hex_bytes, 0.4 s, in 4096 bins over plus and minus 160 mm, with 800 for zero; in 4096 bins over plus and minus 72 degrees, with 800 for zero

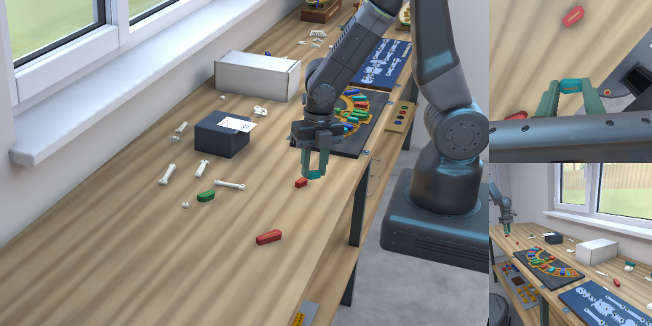R 184 744 1386, 0 100 -1, 95 1 31, 31. Base. Camera 833, 2 47 88, 100 -3 0

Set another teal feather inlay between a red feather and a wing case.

BF1B447F97FB8054ECCAD800800800
